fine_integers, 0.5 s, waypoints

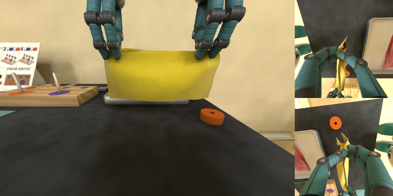R 404 -108 175, -1 1 -100, -100 4 1, 0, tips 0 2 143, 12 15 144, -12 13 146. L 422 69 174, -2 0 -100, 100 -5 -2, 0, tips 0 -9 141, 12 -22 145, -12 -21 145. Base. Head 0 20. Camera 192 0 154, 94 0 -34, 0 -100 0
40407,-10819,17461,21731,-22663,-154,0,0,154,14309,1151,1538,14388,-1152,1311,14570,42198,6905,17390,-22698,-21510,154,0,0,-859,14070,1152,-2194,14498,-1151,-2137,14502,0,0,0,6,3502

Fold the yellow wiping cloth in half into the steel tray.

40402,-10834,17440,21726,-22668,-151,0,0,2095,12981,1151,510,14011,-1152,-763,13672,42187,6918,17357,-22692,-21512,151,22,0,-2246,13039,1152,-823,14011,-1151,-875,14065,-11,-4,5,7,3504
